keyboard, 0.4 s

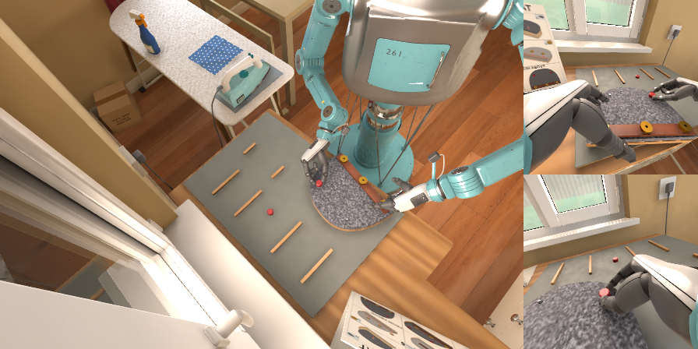R 70 986 490, 19 62 -76, -97 0 -23, 7, tips 15 32 124, 15 63 125, 7 45 63. L 258 942 410, -47 71 53, 70 -7 71, 71, tips 15 13 123, 15 -104 124, 6 -43 74. Base. Camera 1043, -11 88 47, 99 12 0

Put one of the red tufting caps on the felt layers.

R> z8 thumb 0 -7 0 index 0 6 0 middle 0 0 1
